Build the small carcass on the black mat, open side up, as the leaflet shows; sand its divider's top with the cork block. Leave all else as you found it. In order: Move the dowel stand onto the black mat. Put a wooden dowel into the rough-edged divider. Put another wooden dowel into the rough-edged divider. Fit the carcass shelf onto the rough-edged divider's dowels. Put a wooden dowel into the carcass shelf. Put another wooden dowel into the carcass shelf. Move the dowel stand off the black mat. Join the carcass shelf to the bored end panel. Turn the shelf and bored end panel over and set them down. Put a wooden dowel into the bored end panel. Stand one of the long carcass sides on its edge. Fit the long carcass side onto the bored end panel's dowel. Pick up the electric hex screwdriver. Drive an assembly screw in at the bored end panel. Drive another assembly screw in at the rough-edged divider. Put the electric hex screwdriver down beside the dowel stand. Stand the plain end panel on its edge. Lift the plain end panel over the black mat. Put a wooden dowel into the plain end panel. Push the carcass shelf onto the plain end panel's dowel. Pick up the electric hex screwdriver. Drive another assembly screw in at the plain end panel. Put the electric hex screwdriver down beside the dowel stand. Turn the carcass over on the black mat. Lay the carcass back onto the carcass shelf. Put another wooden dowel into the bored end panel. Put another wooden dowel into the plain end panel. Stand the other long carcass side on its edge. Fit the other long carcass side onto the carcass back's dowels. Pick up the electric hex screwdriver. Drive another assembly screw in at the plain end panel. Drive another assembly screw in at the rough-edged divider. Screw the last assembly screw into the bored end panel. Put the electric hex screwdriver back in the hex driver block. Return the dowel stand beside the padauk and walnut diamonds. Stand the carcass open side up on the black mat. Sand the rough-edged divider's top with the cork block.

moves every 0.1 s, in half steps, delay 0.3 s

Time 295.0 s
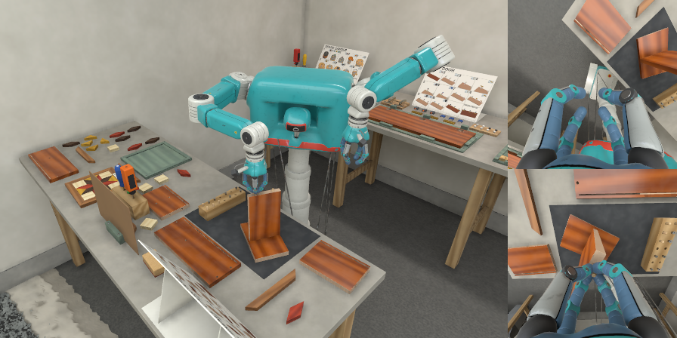C531 R497676511500600500504500600004t500493624i509500623m500510624r492500623e448623565 L579652519499600500427500431029t500521623i522500623m500479623r479500623e641572549

Rt500494499i505500500m500503500r495500500
Ri502500501m500502500
R501492502t500498500
R502484501
R501476502
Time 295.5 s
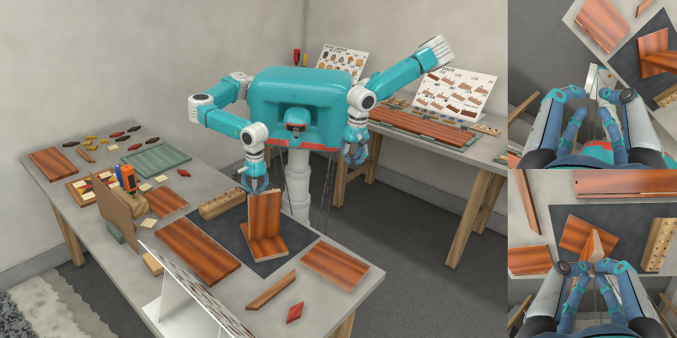C531 R497677512500600500504500600015t500486623i514500623m500514623r487500623e448623565 L579652519499600500427500431029t500521623i522500623m500479623r479500623e641572549

R501474504
R500478506t500504500i495500500m500495500r505500500
R500488508
R500496508t500504500i495500500m500495500r505500500
Rt500504500i494500500m500494500r505500500
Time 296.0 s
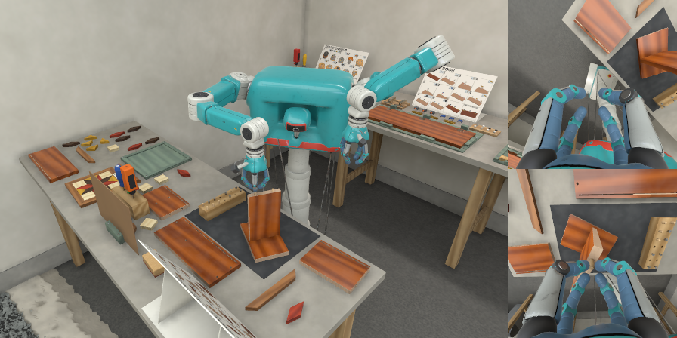C531 R497672512500600500504500600014t500486623i513500623m500514623r486500623e447620565 L579652519499600500427500431029t500521623i522500623m500479623r479500623e641572549

R501500502t500504500i494500500m500495500r505500500
R501504502t500504501i494500500m500494500r506500500
R501512502t500505500i495500499m500494499
R502520501t500506500r505500499
R500526500t500506496i489500494m500489494r511500494
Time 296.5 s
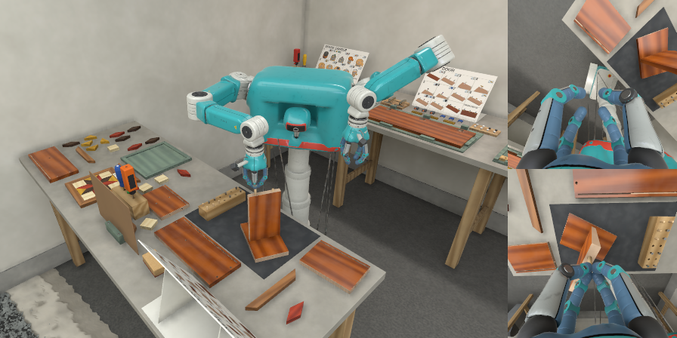C531 R497672513500600500504500600003t500491624i507500625m500508625r492500624e447621566 L579652519499600500427500431029t500521623i522500623m500479623r479500623e641572549

R499534502t500514491i476500484m500476484r524500484
R501536502t500522484i466500472m500466472r535500472
R501536502t500521486i462500475m500466474
R501536504t500516490i467500482m500472480r528500480
R501534504t500512494i474500488m500478487r523500486
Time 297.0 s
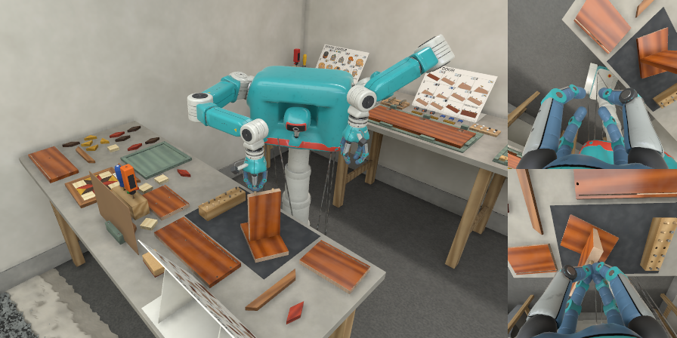C531 R497675512500600498504502600000t500496622i506500625m500506624r494500624e447622565 L579652520499600500427499431029t500521623i522500623m500479623r479500623e641572549

Rt500507496i479500489m500484491r518500490
Rt500504498i484500492m500489494r514500493
hold
Ri484500492
hold
R500534506
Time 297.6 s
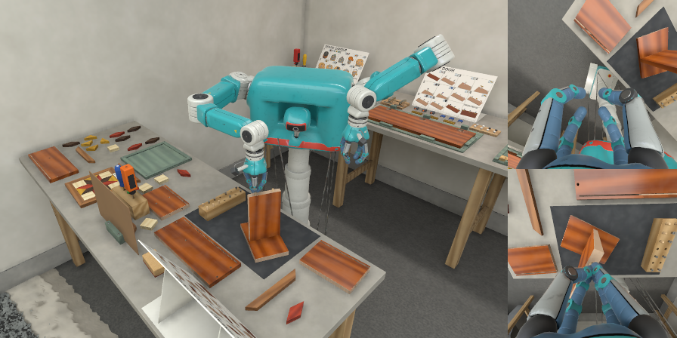C531 R497676512500600498504502600000t500497621i506500628m500505625r493500625e447623565 L579652520499600500427499431029t500521623i522500623m500479623r479500623e641572549

R500540506e503512497
R500544506e500516500
R500542506
hold
hold
hold
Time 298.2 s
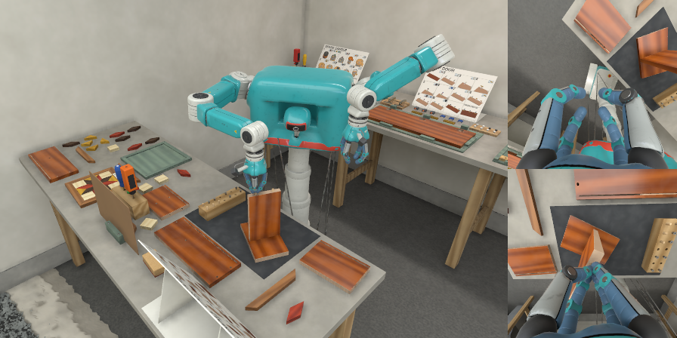C531 R497676512500600498505502600000t500497621i507500628m500505624r493500625e447622565 L579652520499600500427499431029t500521623i522500623m500479623r479500623e641572549

R495500511504506501500t500502500i490500496m500492497r508500496
R488470524502516501500t500501500i498500499m500498499r502500499
R469488548498538501500t500499499i503500498m500504499r497500499
R451524576498560501500t500488500i511500496m500511498r491500498
R444550589500570500500t500479501i519500497m500518498r485500497
R442554586502570499500t500473501i523500496m500524499r478500498e424518553
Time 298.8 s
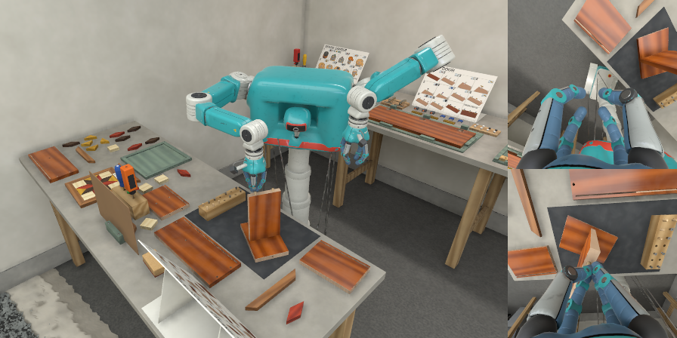C531 R495673515499600498514502599000t500496622i508500628m500506625r492500626e441621568 L579653519499600500427500431029t500521623i522500623m500479623r479500623e641572549

R443556582502570501500t500472501i527500498m500527500r474500499
R445554585502572501500t500472500i527500499m500528500r472500500
R446554587500572500500t500472500i529500500m500529500r471500500
R444554587500570500500t500476500i526500500m500526500r474500500
R445554585502570501500t500486499
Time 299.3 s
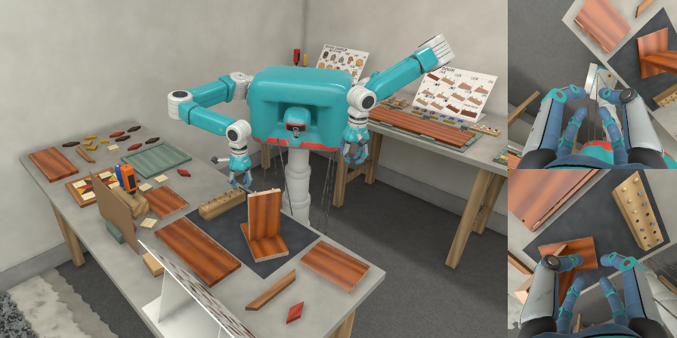C531 R479688538498600499571502570054t500464623i533500623m500532623r468500623e421627584 L579652519499600500427500431029t500521623i522500623m500479623r479500623e641572549

R445554583502568501500i509500499
R455544571500558500500t500499500
R465534555500546500500
R482518530502524501500
R495504511502508501500
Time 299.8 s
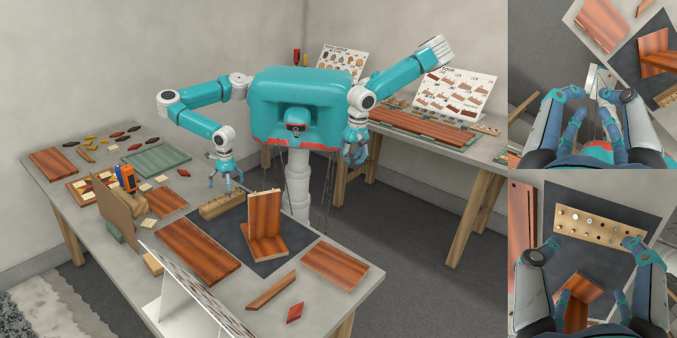C531 R464704561499600500599501512111t500437623i562500624m500561624r439500624e407632604 L579652519499600500427500431029t500521623i522500623m500479623r479500623e641572549

hold
hold
hold
hold
R501514496499498498500
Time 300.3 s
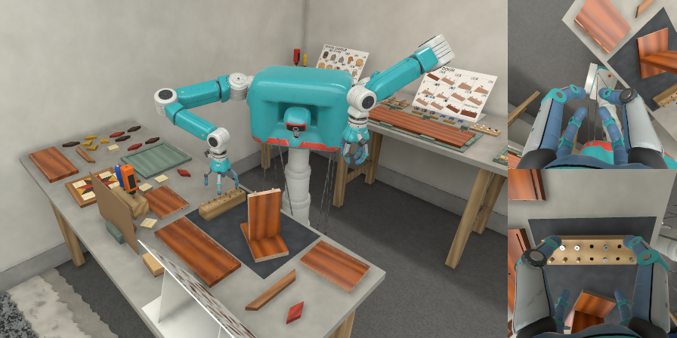C531 R460707566499600501600501496111t500437623i563500623m500562623r438500623e405633607 L579652520499600500427500431029t500521623i522500623m500479623r479500623e641572549

R501532496
R502552501
R502568501498500499500
R501574502
R499570502e510536494
R499550502
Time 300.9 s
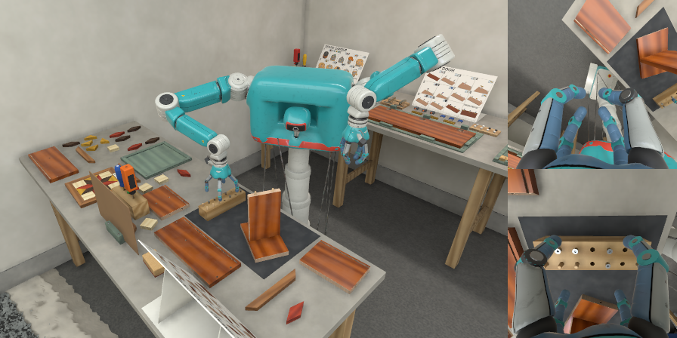C531 R461718565500600500600500497111t500437623i563500623m500562623r438500623e407640607 L579652519499600500427500431029t500521623i522500623m500479623r479500623e641572549

R500526500
R499510502
R501502502
hold
Rt500505500i496500500m500497500r503500500
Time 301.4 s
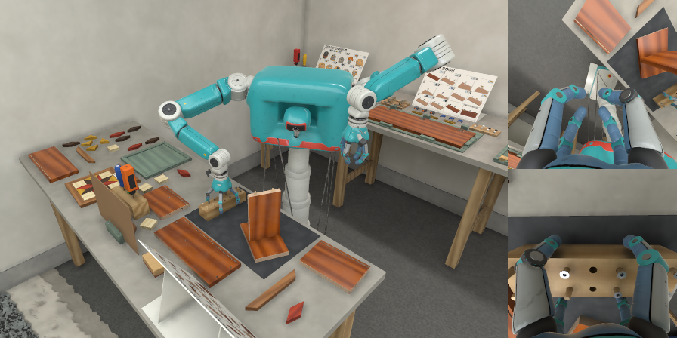C531 R461731565500600500600500497111t500437623i563500623m500562623r438500623e409646606 L579652519499600500427500431029t500521623i522500623m500479623r479500623e641572549

Rt500513500i488500500m500489500r511500500
Rr511500500
Ri488500500m500489500r511500500
Rt500493500i488500500m500489500r511500500
Ri501500500m500489500r511500500
Rt500503500i489500499m500490499r510500499
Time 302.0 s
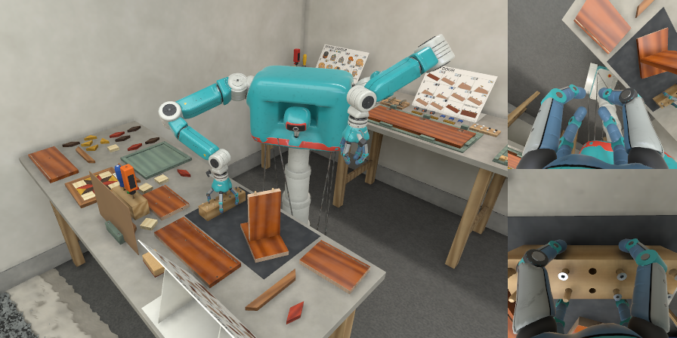C531 R461731565500600500600500497092t500447623i553500623m500553623r447500623e409647606 L579652519499600500427500431029t500521623i522500623m500479623r479500623e641572549

Rt500525498i465500492m500468492r532500492
Rt500541492i445500479m500451479r548500479
Rt500540489i442500473m500447473r552500473
Rt500538490
hold
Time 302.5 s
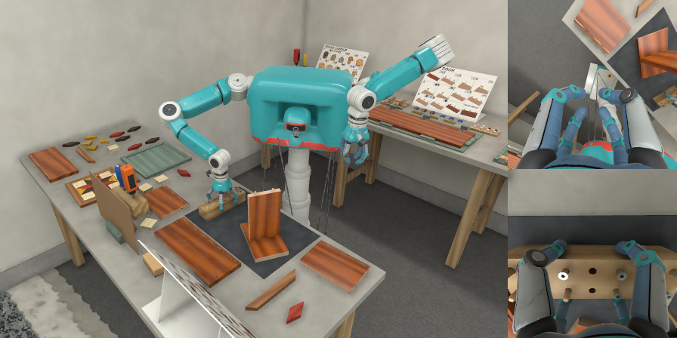C531 R461731565500600500600500497083t500448623i550500623m500545623r456500623e409647606 L579652519499600500427500431029t500521623i522500623m500479623r479500623e641572549

Ri444500474r550500474
Ri444501474
hold
hold
R499464502i444501474r550501475
